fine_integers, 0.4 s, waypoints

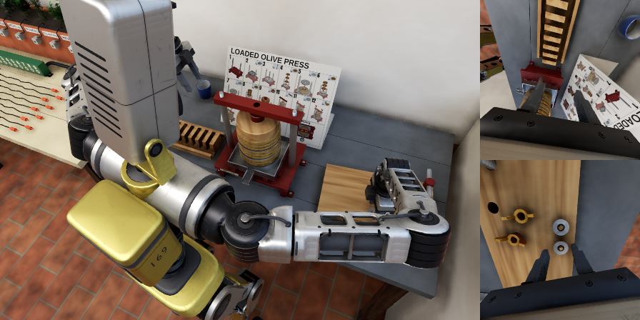R 436 -396 67, 0 0 -100, -87 -50 0, 42. L 452 283 271, 6 -34 -94, 99 17 0, 56. Base. Camera -130 -393 999, 44 39 -81, 56 -82 -9
43619,-39576,6743,-27181,15676,51,4228,45192,28255,27117,18432,21782,-3227,5596,0,0,0

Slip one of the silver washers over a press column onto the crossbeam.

43545,-39572,5214,-27178,15663,21,4228,45181,28265,27124,18430,21781,-3229,5596,5,8,3
